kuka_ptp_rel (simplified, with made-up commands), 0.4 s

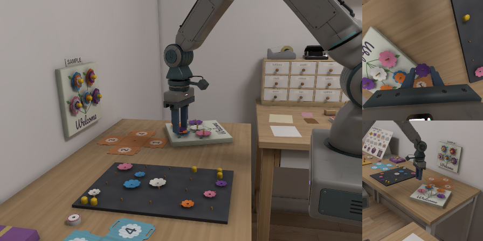R joints -4 34 -12 106 10 40 -4, 557 -43 880, 1 -1 -100, 16 99 -1, 38. Torso joints 501. Base. Camera 199 814 1175, 37 -89 -28, -93 -38 -2

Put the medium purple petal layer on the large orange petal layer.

PTP_REL {A1 9.28, A2 6.41, A3 0.04, A4 -12.01, A5 0.84, A6 5.61, A7 -5.99}
GRIP(37.8)
